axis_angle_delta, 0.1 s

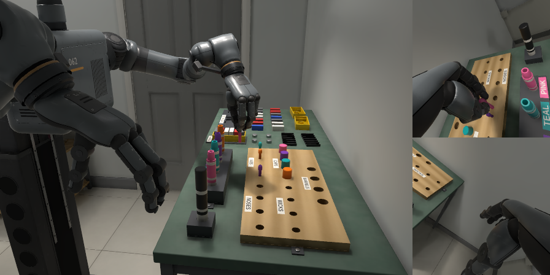R 407 -450 214, 0 0 -100, 100 0 0, 96, tips 17 -13 122, 29 106 123, 6 107 125, -18 107 121. L 536 14 152, 0 -1 -100, -61 79 -1, 2, tips 17 -36 123, 24 -57 124, 6 -53 124, -13 -41 58. Base. Camera 589 -787 412, -17 92 -34, 99 17 -3

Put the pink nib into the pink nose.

right position: 0.0 0.0 0.0
left position: -3.0 -3.9 2.0; rotation: -0.91 -0.41 0.00 0.7; gripper: 0.0; thumb: 0.1 -0.8 -0.2; index: -0.1 0.5 -0.2; middle: 0.0 0.3 -0.1; ring: 0.0 0.0 0.0
base: 0.0 0.0 0.0
